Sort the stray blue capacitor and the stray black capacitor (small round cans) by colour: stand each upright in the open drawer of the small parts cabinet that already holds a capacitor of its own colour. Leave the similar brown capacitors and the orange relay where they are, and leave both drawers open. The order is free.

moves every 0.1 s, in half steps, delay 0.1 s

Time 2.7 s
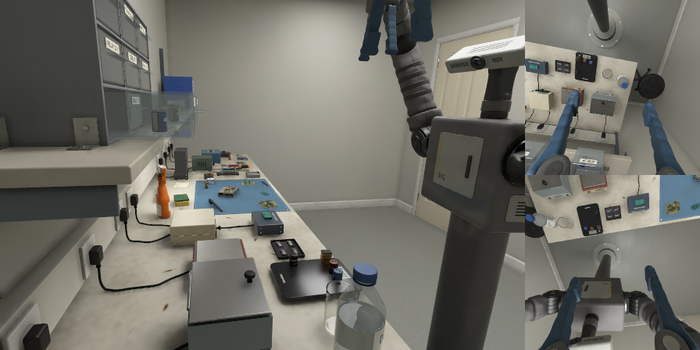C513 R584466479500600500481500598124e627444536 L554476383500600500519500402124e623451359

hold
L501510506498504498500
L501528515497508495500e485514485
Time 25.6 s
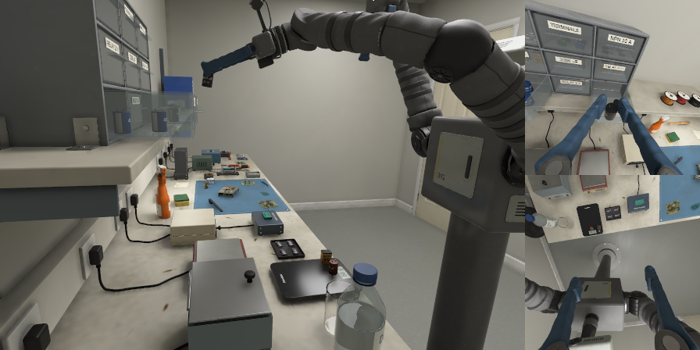C513 R584466479500600500481500598124e627444536 L464481442407537500498495600023e581477383

L413506498
L417512498
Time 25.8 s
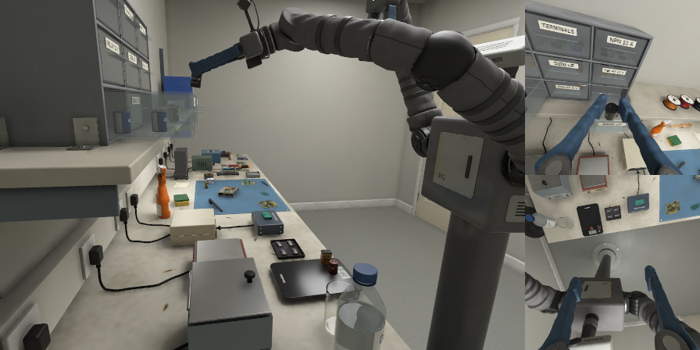C513 R584466479500600500481500598124e627444536 L457481442407537500498495600023e579480388

L423528498
L433544497
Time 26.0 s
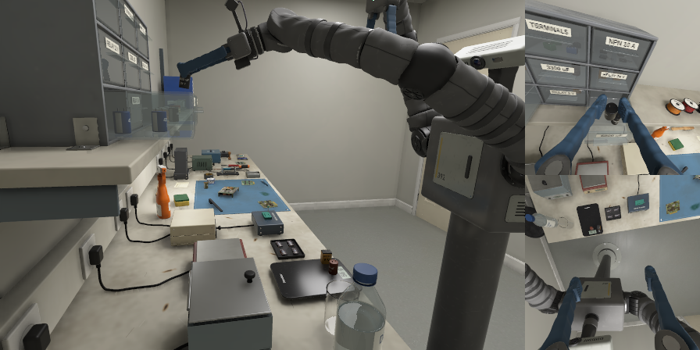C513 R584466479500600500481500598124e627444536 L450482441407537500498495600023e576484395

L443560499
L451568501
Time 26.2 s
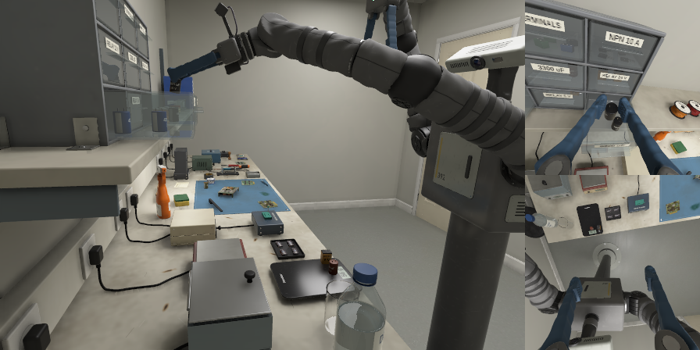C513 R584466479500600500481500598124e627444536 L444486441407537500498495600023e574488401

L458566504
L466560506
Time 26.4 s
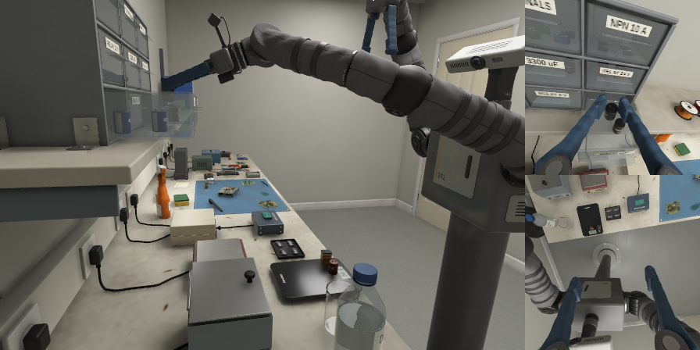C513 R584466479500600500481500598124e627444536 L441490441407537500498495600023e572492404

L474548509
L482538509
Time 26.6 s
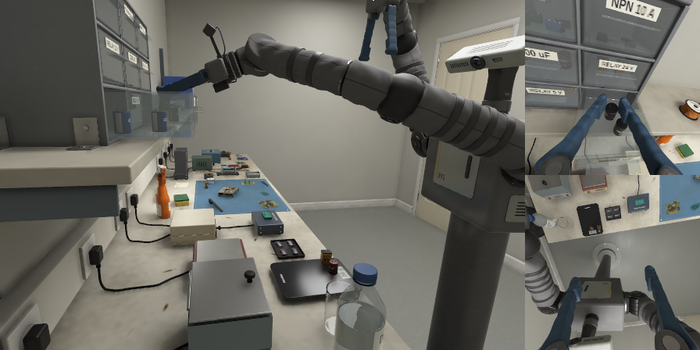C513 R584466479500600500481500598124e627444536 L438496442407536500498495600023e571496407

L486528508
L491522504
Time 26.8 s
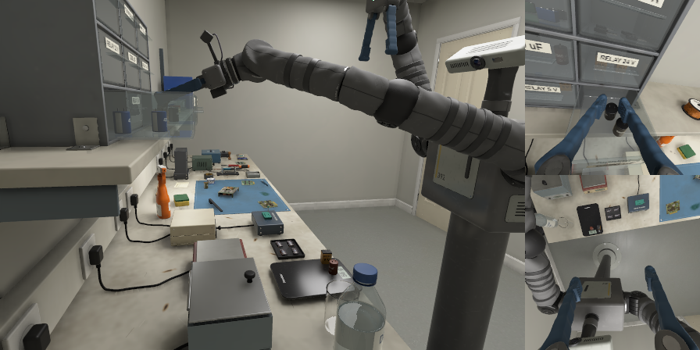C513 R584466479500600500481500598124e627444536 L436499442407536500498495600023e571498410

L493514503
hold
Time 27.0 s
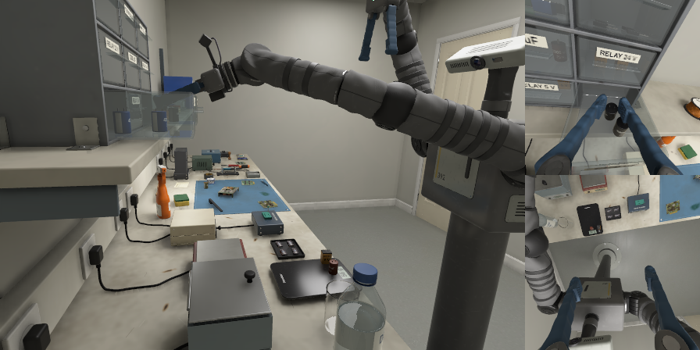C513 R584466479500600500481500598124e627444536 L436501443407536500498495600023e571500412

hold
hold
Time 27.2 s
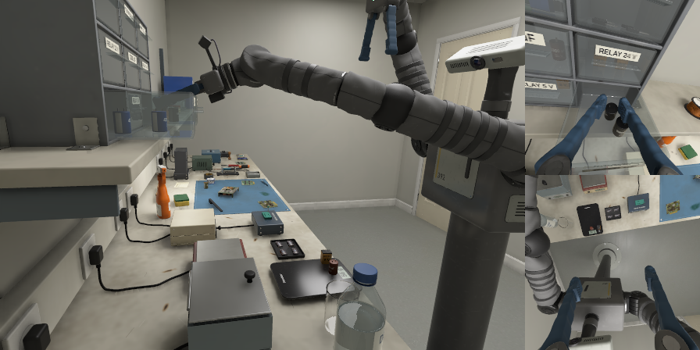C513 R584466479500600500481500598124e627444536 L435501443407536500498495600023e571500413

hold
L500500500500500500510
L500500500500500500509
hold
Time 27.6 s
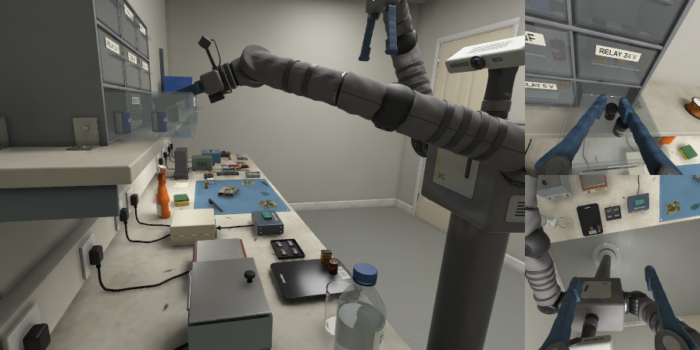C513 R584466479500600500481500598124e627444536 L435501443407536500498495600023e571500413

hold
hold
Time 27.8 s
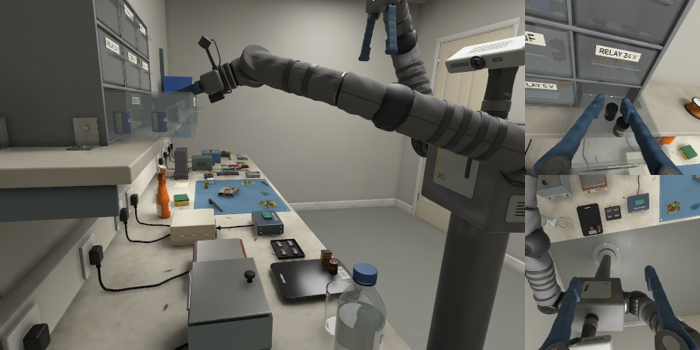C513 R584466479500600500481500598124e627444536 L435501443407536500498495600033e571500413

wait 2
L504490499
L511478498
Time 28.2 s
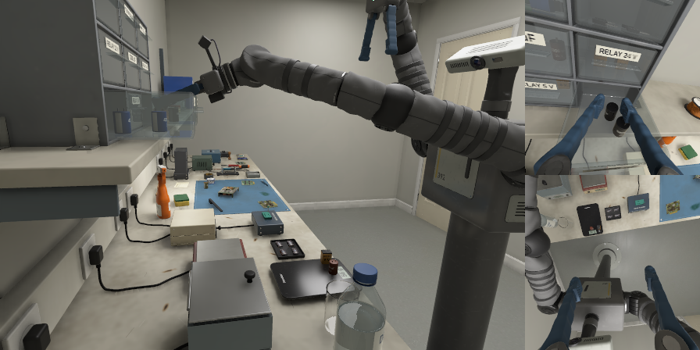C513 R584466479500600500481500598124e627444536 L435501443407536500498495600033e571500413

L519460497
L527446495
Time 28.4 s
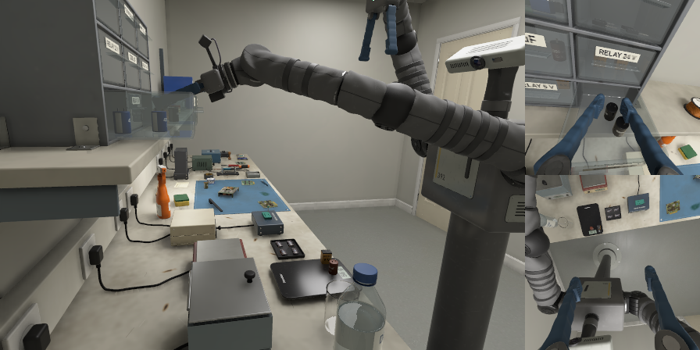C513 R584466479500600500481500598124e627444536 L436500443407536500498495600033e571500412

L538432495
L548420493
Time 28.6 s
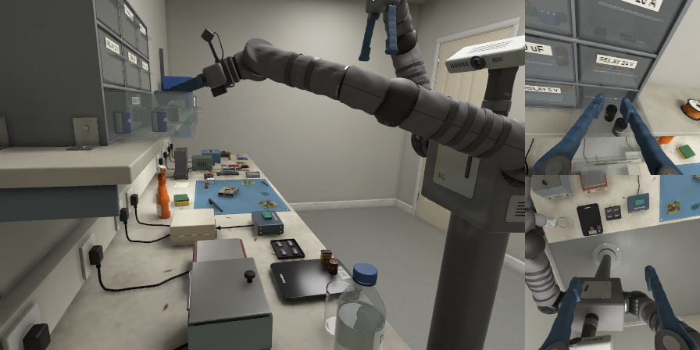C513 R584466479500600500481500598124e627444536 L438496443407536500498495600033e571497410

L569420493
L589428495500500500540
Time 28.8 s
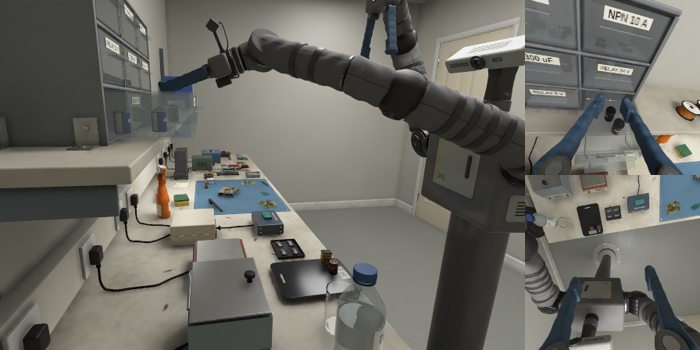C513 R584466479500600500481500598124e627444536 L441490442407536500498495600033e572493406

L609448496500500498540
L620468499500500498540
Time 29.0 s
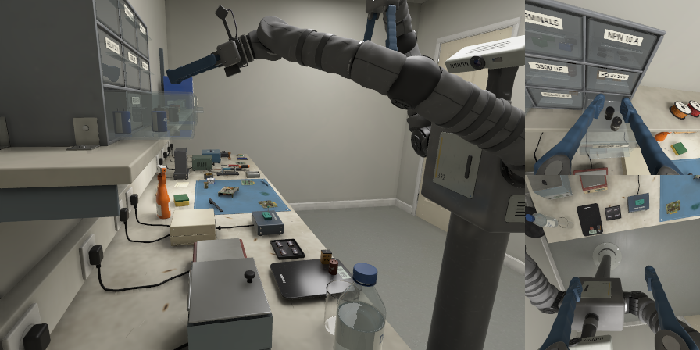C513 R584466479500600500481500598124e627444536 L447484442407536500498495600033e575487399

L626482500500502498540
L628486502500502498540
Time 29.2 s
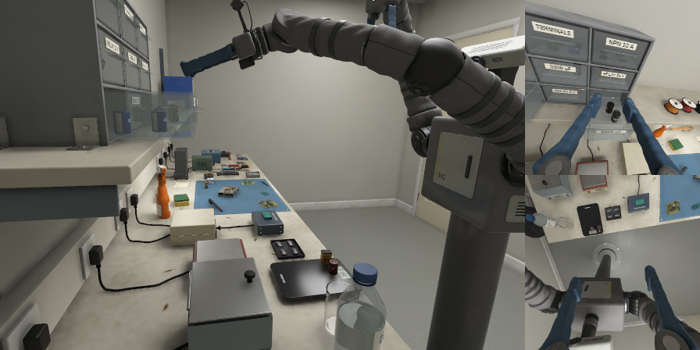C513 R584466479500600500481500598124e627444536 L454481442407536500497495600044e578481390

L618486500500500498540
L604488501500500498540e548454450
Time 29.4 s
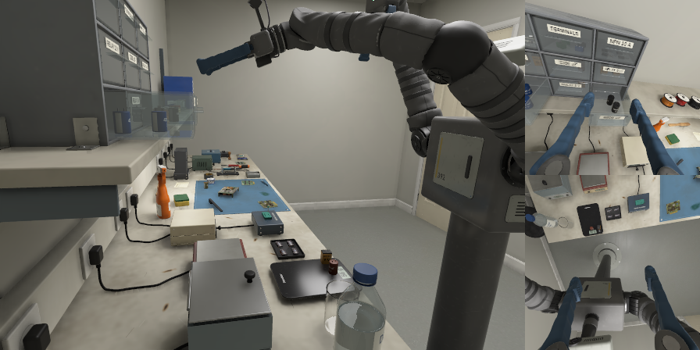C513 R584466479500600500481500598124e627444536 L467479442407536500498495600073e582476382

L579492503500500498536
L555496500
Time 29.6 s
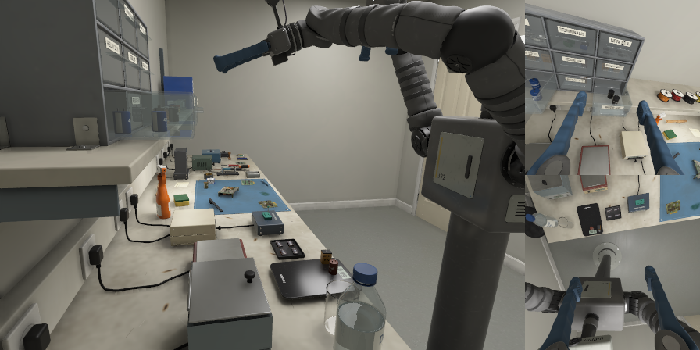C513 R584466479500600500481500598124e627444536 L476478442407536500498495600112e586472377

L533498500
hold
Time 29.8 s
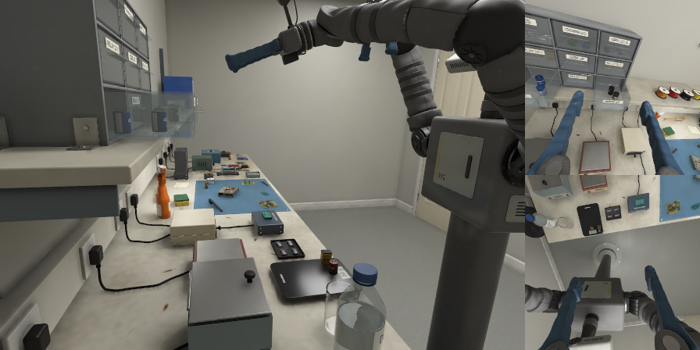C513 R584466479500600500481500598124e627444536 L481477442407536500498494600113e589470374

hold
hold
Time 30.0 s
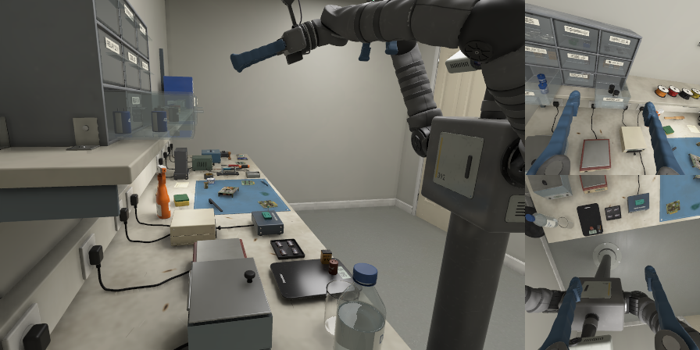C513 R584466479500600500481500598124e627444536 L483477442407536500498494600124e590469374

hold
hold
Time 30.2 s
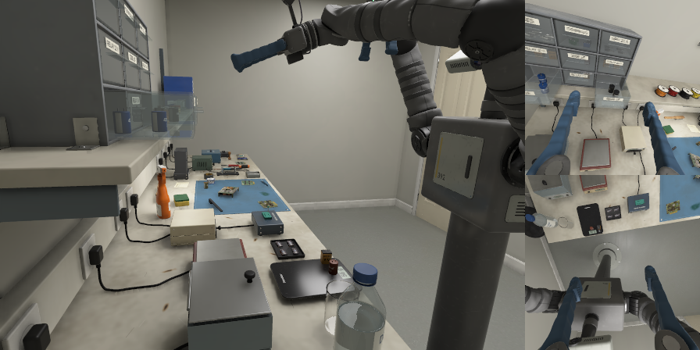C513 R584466479500600500481500598124e627444536 L483477442407536500498494600124e590469374

hold
hold
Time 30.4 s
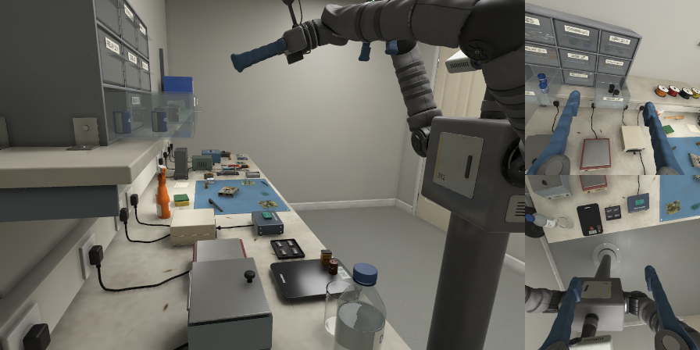C513 R584466479500600500481500598124e627444536 L483477442407536500498494600124e590469374

hold
hold
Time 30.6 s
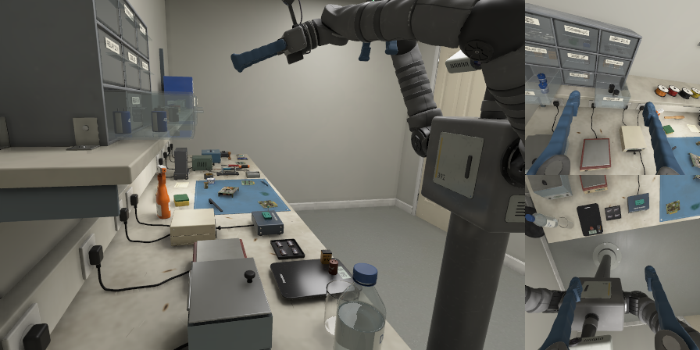C513 R584466479500600500481500598124e627444536 L483477442407536500498494600124e590469374

hold
